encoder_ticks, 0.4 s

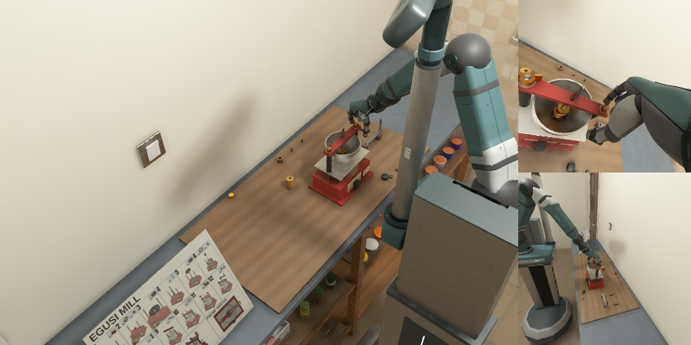R joints -69 26 117 1 0, 239 509 245, 0 0 -100, 36 93 0, 41, tips 16 8 124, 16 86 125, 6 43 74. Torso joints 739. Base. Camera -890 -193 1378, 48 52 -71, 67 -74 -8
1263,2339,3379,2054,2050,41,16,8,124,16,86,125,6,43,74,739,0,0,2048

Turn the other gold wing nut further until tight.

1274,2346,3368,2059,2046,41,15,8,124,15,85,125,6,43,74,739,0,0,2048
